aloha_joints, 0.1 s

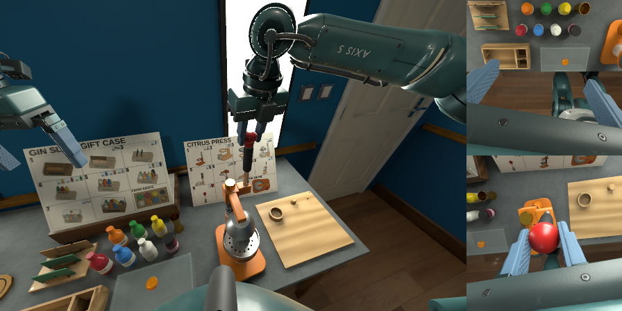R joints 114 28 -87 101 -76 92 -125, 441 -63 422, 20 7 -98, 33 -94 0, 35. L joints 128 69 -95 113 -65 112 -132, 349 320 443, 1 0 -100, 0 -100 0, 110. Torso joints 486. Base. Camera 115 -5 618, 80 -4 -60, -6 -100 0
[2.239, 1.212, -1.662, 1.972, -1.130, 1.956, -2.304, 1.00, 1.995, 0.492, -1.523, 1.761, -1.332, 1.614, -2.180, 0.31, 0.486, 0.000, 0.000, 0.000]

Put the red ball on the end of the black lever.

[2.239, 1.210, -1.662, 1.968, -1.130, 1.957, -2.305, 1.00, 2.054, 0.429, -1.602, 1.732, -1.324, 1.643, -1.689, 0.00, 0.485, 0.000, 0.000, 0.000]
